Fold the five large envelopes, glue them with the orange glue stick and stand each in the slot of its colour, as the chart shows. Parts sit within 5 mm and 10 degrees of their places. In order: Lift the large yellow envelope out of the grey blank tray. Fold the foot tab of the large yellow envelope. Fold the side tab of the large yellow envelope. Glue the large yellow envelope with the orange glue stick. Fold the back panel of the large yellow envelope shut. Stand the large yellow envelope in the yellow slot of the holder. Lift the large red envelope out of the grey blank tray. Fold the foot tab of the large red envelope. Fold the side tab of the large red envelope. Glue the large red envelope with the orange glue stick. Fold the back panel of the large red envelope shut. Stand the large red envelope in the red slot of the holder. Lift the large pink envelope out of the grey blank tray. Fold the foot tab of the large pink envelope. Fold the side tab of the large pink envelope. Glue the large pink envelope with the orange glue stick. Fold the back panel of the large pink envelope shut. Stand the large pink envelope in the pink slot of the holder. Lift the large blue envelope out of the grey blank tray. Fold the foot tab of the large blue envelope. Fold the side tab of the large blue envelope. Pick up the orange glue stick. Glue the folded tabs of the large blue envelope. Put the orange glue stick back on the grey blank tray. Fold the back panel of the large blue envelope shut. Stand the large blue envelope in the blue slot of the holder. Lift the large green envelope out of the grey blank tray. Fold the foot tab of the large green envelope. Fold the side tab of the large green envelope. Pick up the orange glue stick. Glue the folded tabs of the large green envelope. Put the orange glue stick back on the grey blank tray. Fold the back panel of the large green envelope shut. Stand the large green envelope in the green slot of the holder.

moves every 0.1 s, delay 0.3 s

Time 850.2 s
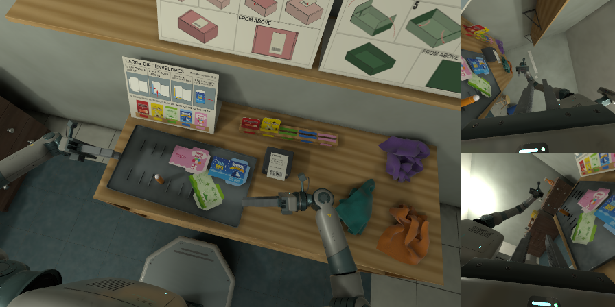C569 R513729293401510500510594533040e587711209 L405709328596482478479403487024e297690276

R455523538515495476500
R452526542516494473512
R451527543517493472500
R452527543517492472512
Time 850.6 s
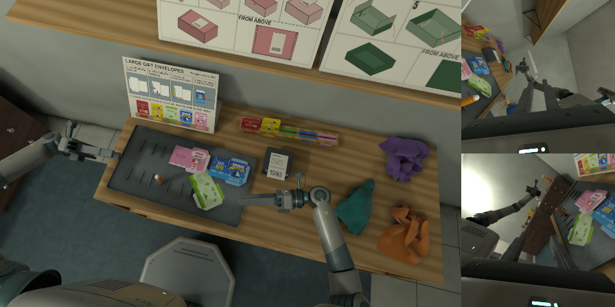C569 R509731296402518499517591537064e587711213 L404709328596482478479403487024e297690276

R453527543516491472500
R454527543515490471513
R455528542515489471500
R455528542514488471509
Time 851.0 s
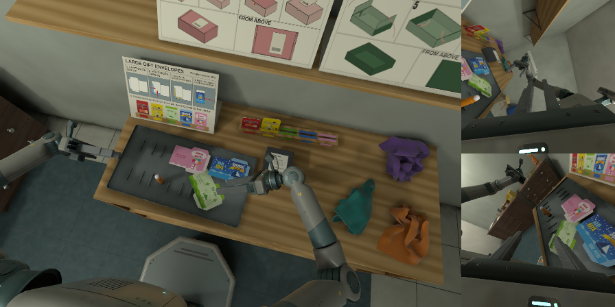C569 R493740310412547497538575555088e581713232 L404709329596482478479403487024e297690276

R456528542513487471500
R456527542512486471504
R457527541511484471500
R458527541510483472500
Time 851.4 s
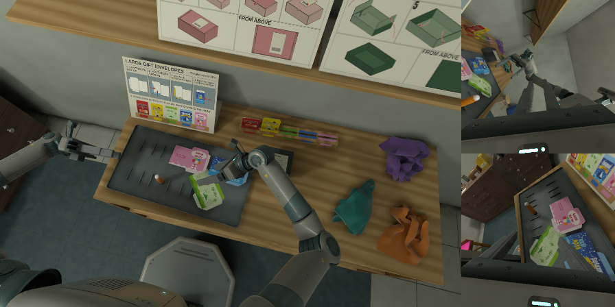C569 R477750324432573497550550571110e569712255 L404709329596482478479403487024e297690276

R458528541509482471500
R458528540508482471500
R458528540506481471500
R461525537505482473500
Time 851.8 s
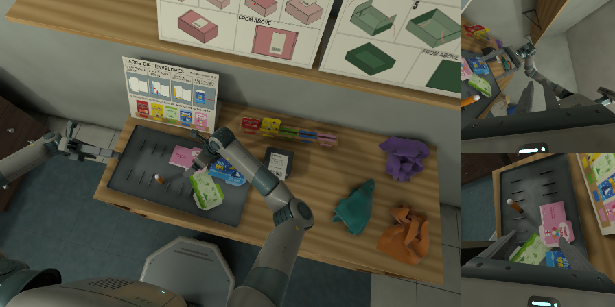C569 R463759338459591497548524584114e549708278 L404709329596482478479403487024e297690276

R472517526503487480500
hold
R497502504
hold
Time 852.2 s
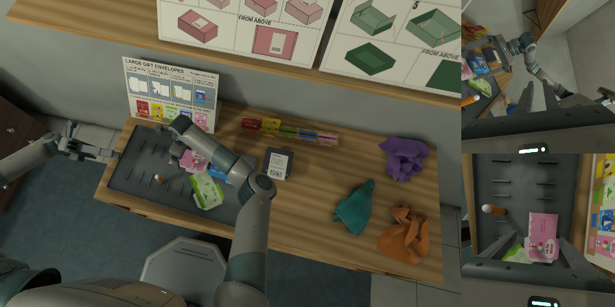C569 R449769352490600498533505594114e519699296 L404709329596482478479403487024e297690276

R501499499501500500500
hold
R499505498
R500516497
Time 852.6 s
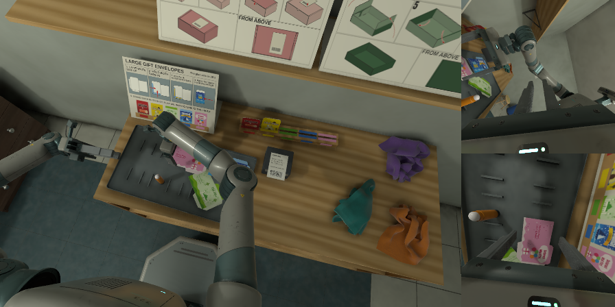C569 R445771355500600499528501596114e509696299 L404709328596482478479403487024e297690276

R502524496501499501500
R502526496
R502523497
R501520498
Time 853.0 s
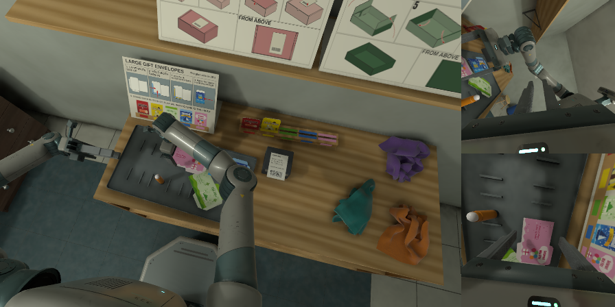C569 R445773355500600500528500596114e508697298 L404709328596482478479403487024e297690276

R500515498
R500509499
hold
R501500499
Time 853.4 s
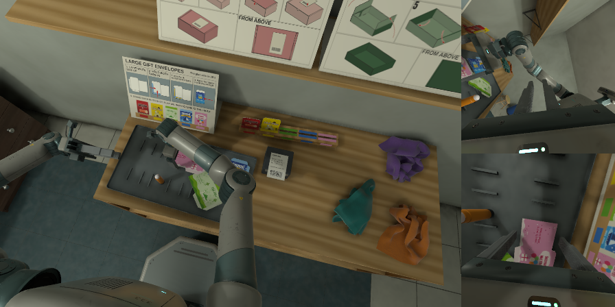C569 R445781355500600500527500596114e507700297 L404709328596482478479403487024e297690276

hold
R501499499500500500478
hold
hold
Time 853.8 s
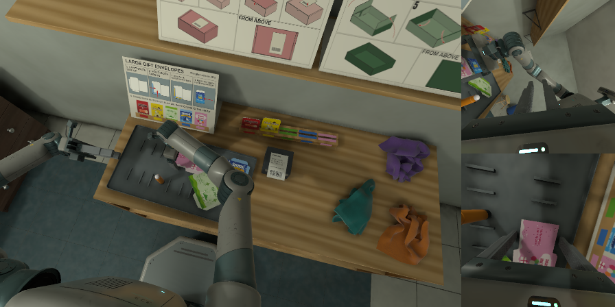C569 R445784355500600501527499596114e506701296 L404709328596482478479403487024e297690276

hold
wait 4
R502498498e497503498
Re497503498
hold
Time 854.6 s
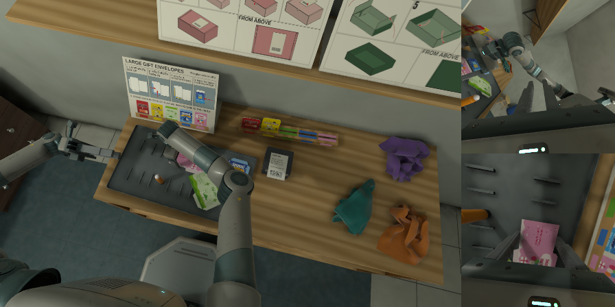C569 R445784355500600501527500596094e506701296 L404709328596482478479403487024e297690276

hold
hold
R501485498500501501500
R501471496498501504500
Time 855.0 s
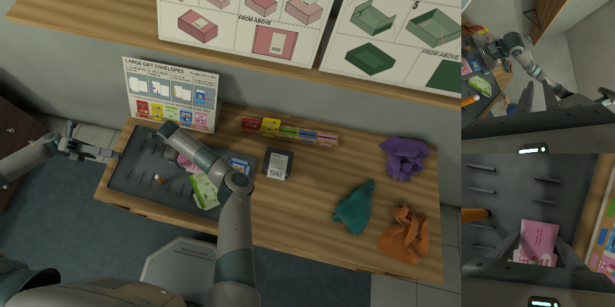C569 R445784355500600500527500596094e506702296 L404709328596482478479403487024e297690276

R501457490495503514500
R502451482490505525500
R504446477486507534500
R504442474482508540500
R503440474480509543500
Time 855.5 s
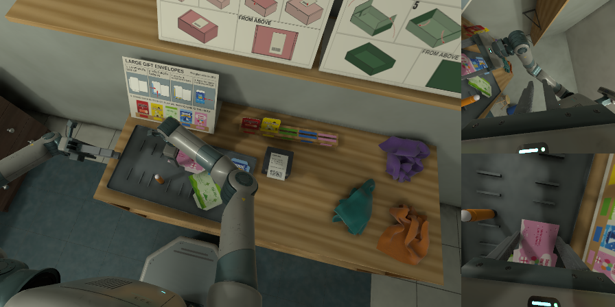C569 R445777354495600499528503596094e511700296 L404709329596482478479403487024e297690276

R502439475479509544500
R501437476478508544500
R502436478476507544500e513528474
R502436480475506543500e502528477
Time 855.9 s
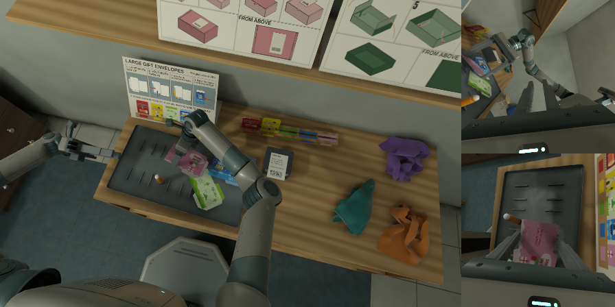C569 R446759346456588484529531590094e529704290 L404709328596482478479403487024e297690276

R503437482475504543500
R503437484474503543500
R503437485474502543500 L504499498500500499500
R504437487473500543500 L520501496501500493500
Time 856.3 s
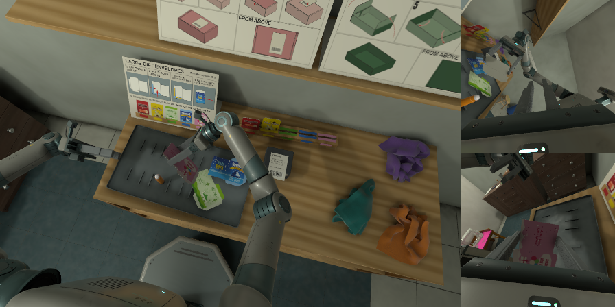C569 R446739339419551471514564576094e536713281 L404709328596482478479403487024e297690276

R505438489473499543500 L538503493503499485500
R506439491473497543500 L550506487504498478500
R507441493474496543500 L553507482504496474500
R507442495474495543500 L548508473503493471500
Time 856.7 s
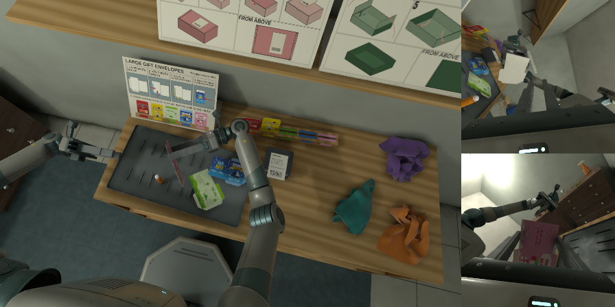C569 R447719334406500466481582554094e532722274 L406709328596480478477404487024e298691276

R506447496476494541500 L541509468502491470500
R505462497483495530500 L527506473501492478500
L514503484
R503492499496499507500
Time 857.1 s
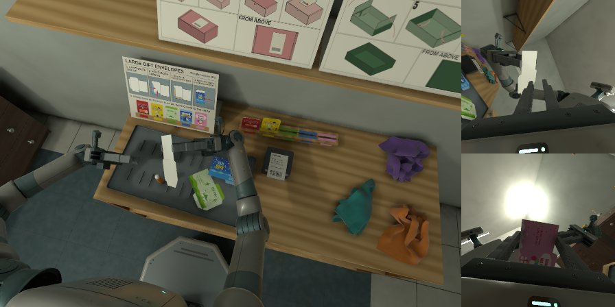C569 R448700332420448471441575529094e520731268 L422712324587456479452414481024e311711276

hold
hold
L501499499500500500500
L507495498
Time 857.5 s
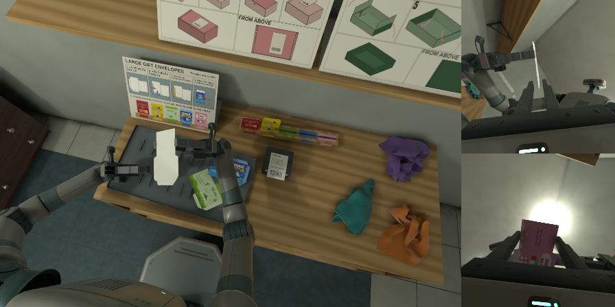C569 R449690331437426477423561516094e510735264 L428714317579440485438425477024e320724270

L517487496500500499500
L526481495
L529478494499500499500
L527480495
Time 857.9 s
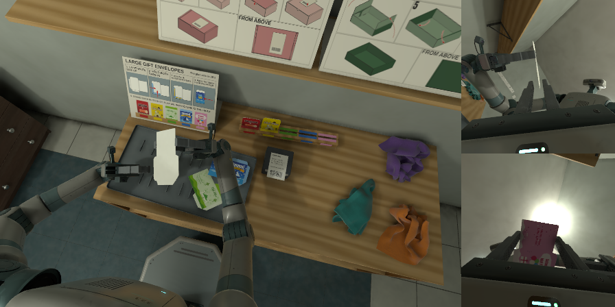C569 R449690332437425478422561515094e510736263 L429713317578440485438425477024e321724270

L522483495
L516487495500499500500
L510492497
hold
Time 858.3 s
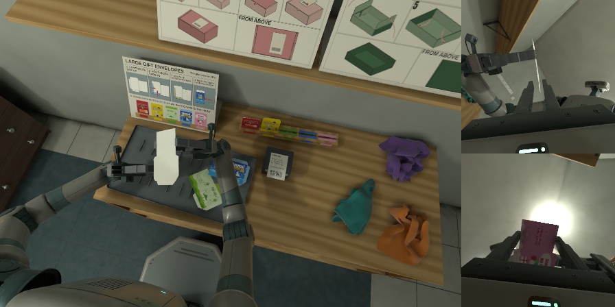C569 R450690332437425478422561515094e510736263 L437707316578439485437426478024e324725271

hold
L501499498500500500476
hold
hold
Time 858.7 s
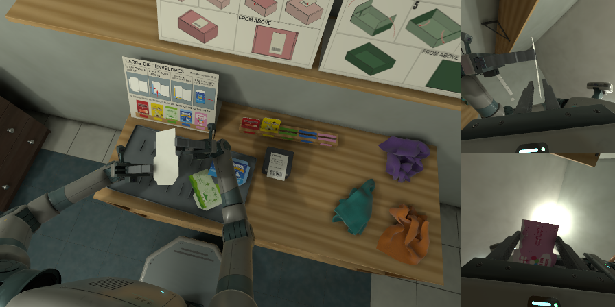C569 R449690332437425478422561515094e510736263 L441704315578439486437426477024e325726272

hold
hold
hold
R501499499500500501516
hold
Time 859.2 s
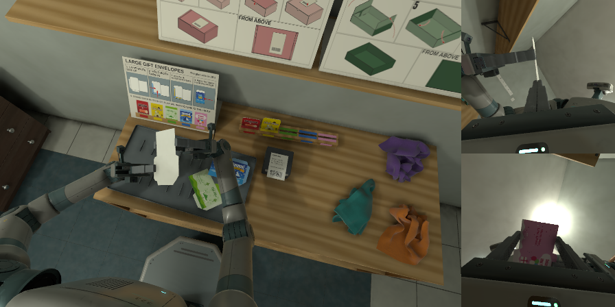C569 R449690332437425477422561515094e510736263 L441704315578439486437426477000e325726272

hold
hold
R505502499
R511509501
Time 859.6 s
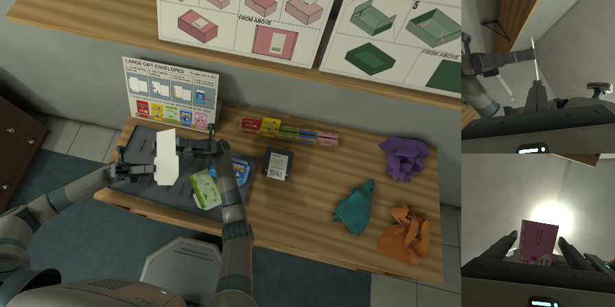C569 R449690332438425478422560515110e509736263 L441704315578439486437426477000e325726272

R519510500500501497484
R528504496500502492500
R537494490501504486474
R543486484501506481500
R540489485501507476483 L497504503501499503500
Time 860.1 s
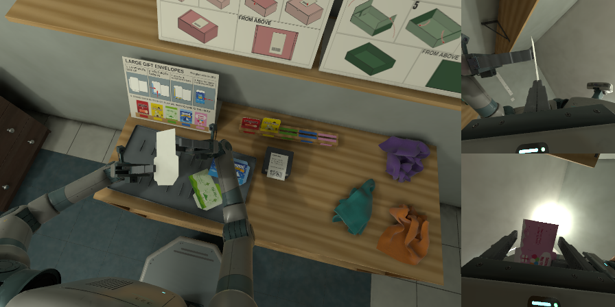C569 R452693332437425478422561515096e511735264 L441704315578439486437426477000e325726272

R529502492502508473500e562489484 L490513512501497509500
R513523503502508471488 L483522520501496515500
R497543514503509470500 L478527525501495518500
R487558522503509468488 L476529527501494519500
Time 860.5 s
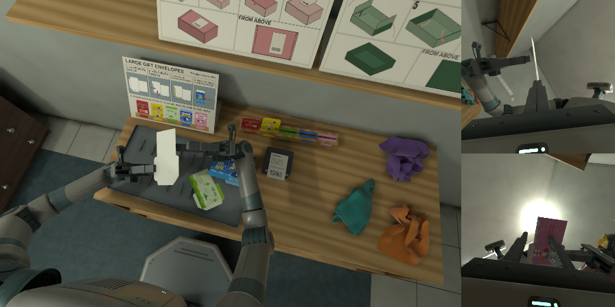C569 R464690329423439481436574520053e530736257 L441705315578439486438425477000e324726272

R483566526504510467500 L475529526502494519500
R482567525504510467491 L476529526502494520500
R480565523503509469500 L476529526502494520500
R476557516503507476500 L476529526501494520500
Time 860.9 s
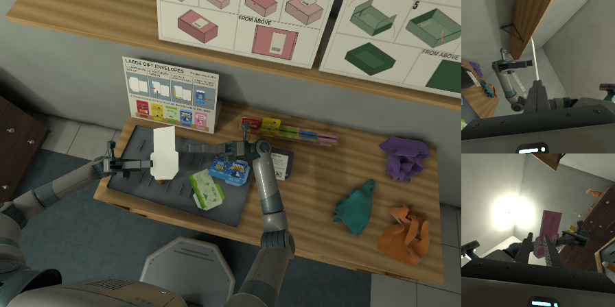C569 R466701332406469488467590527029e543731256 L435713323588454490453416473000e316718273

R470547507502505484500 L475530526501494520500
R472533500 L479524522501494516500
R480518497 L486515514501496510500
hold
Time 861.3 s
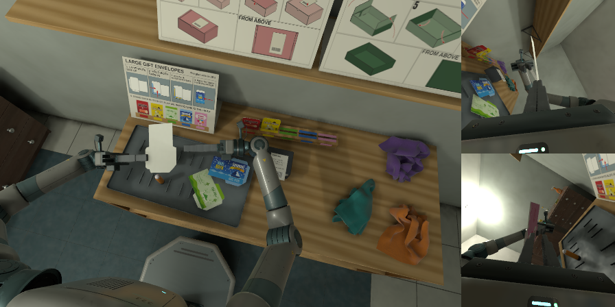C569 R459723340400502497501595532020e547727259 L427723332597475495475408469000e309709275

hold
hold
R501499499
hold
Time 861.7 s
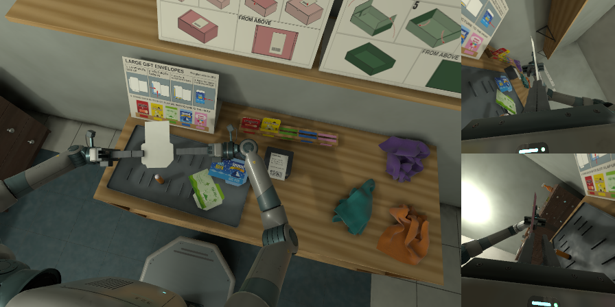C569 R451731340400509500509594533020e544728259 L421729337599489500489406468000e305703276

hold
hold
L502499498
hold
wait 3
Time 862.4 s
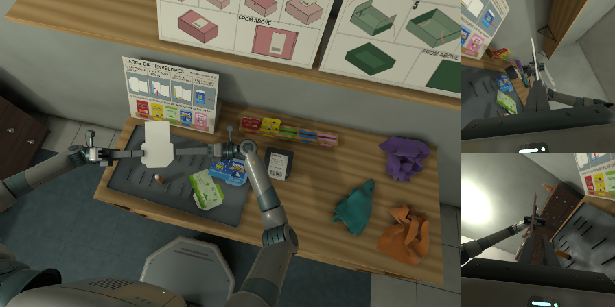C569 R451731340400510500509594533020e544728259 L421729338599489500490406468000e305703276

R497499499500500499492 L501498499
R493499498500500498500
R491494496
R492489495
R493484494
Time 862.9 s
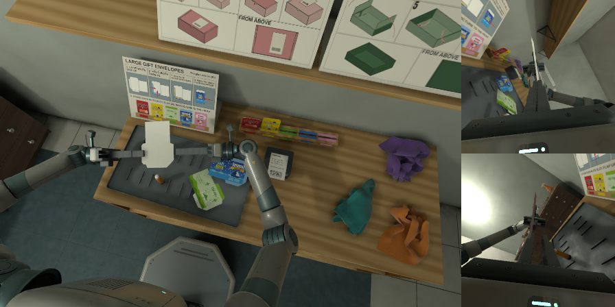C569 R451731340401510500509594533012e544728259 L421729337599489500490406468000e305703276

R494483493
R495487494500499500500
R497492496 L501500499500500501500
R495497498
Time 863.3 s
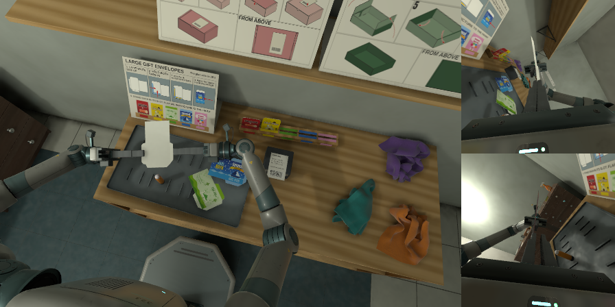C569 R448728339401512500511594533011e545728259 L421729338599489500489406468000e305703276

R491501499
R487503499
R486503500
R489502499
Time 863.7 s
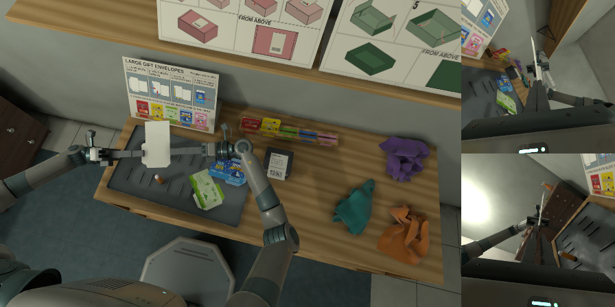C569 R446726338401512499511594533012e545727260 L421729338599489500490406468000e305703276

hold
hold
hold
R501499499500500500488
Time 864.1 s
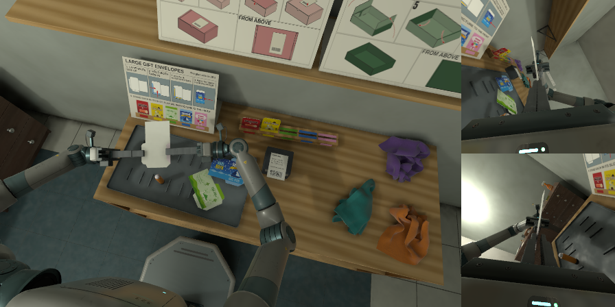C569 R442727339401511499511594533012e542728261 L421729338599489500490406468000e305703276

hold
hold
R501500499
hold
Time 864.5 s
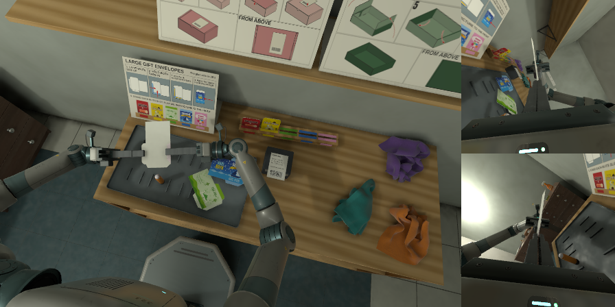C569 R442727338401511499510594533001e542728261 L421729338599490500490406468000e305703276

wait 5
R501500499500501499511
hold
hold
hold
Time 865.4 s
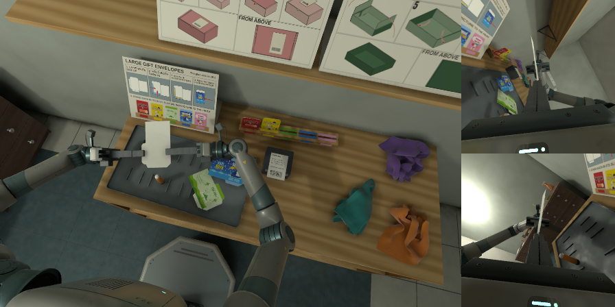C569 R442727339401511499510594532001e542728261 L421729338599490500491406468000e305703276

R508498497
R522497493
R529503484
R527515472
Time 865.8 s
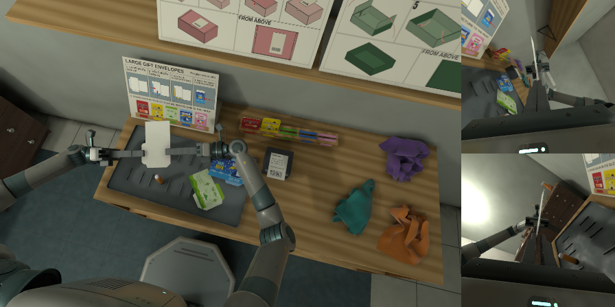C569 R442727339401512500511594532011e542728261 L421729338599489500490406468000e305703276

R515525465
R500528465e501517469
R482523473 Le502504499
R465516483
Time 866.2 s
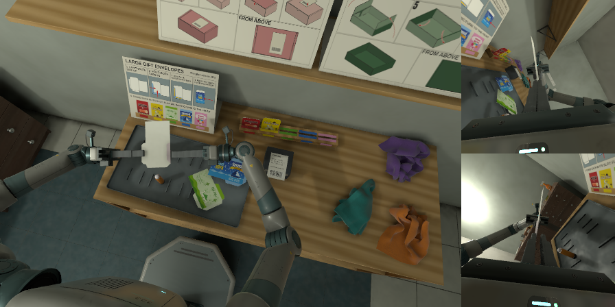C569 R449729335401512500511594532011e548729256 L421729338599489500490406468000e305703276

R461506491
R471495496
R486487497
R495482497
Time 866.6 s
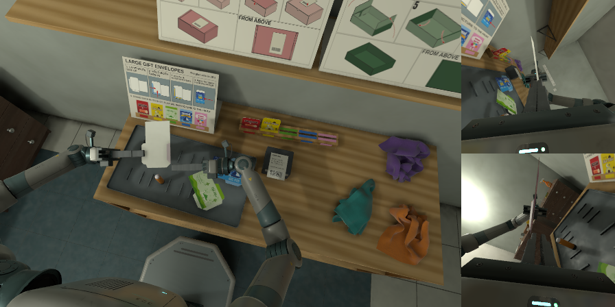C569 R445737325401512500511594532011e546734247 L421729338599489500490406468000e305704276

R499483496
R499488497
R499493501
R500496506
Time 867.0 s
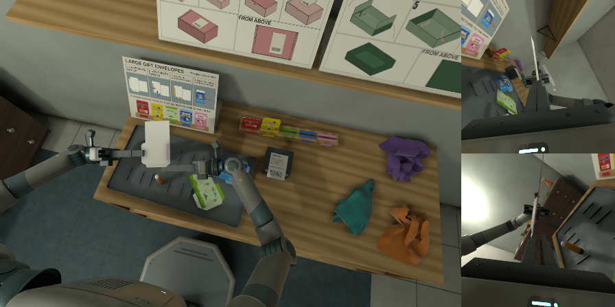C569 R438735325401512500511594532011e544735249 L421729338599489500490406468000e305704276

R501497510
R501497513
R501497512
hold
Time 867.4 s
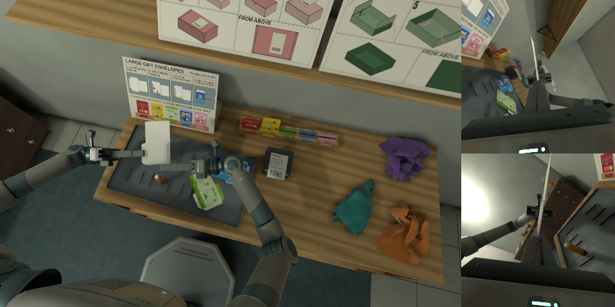C569 R438732325401512500511594532011e544734250 L421729338599489500490406468000e305704276

hold
hold
R501499499500500500488
hold
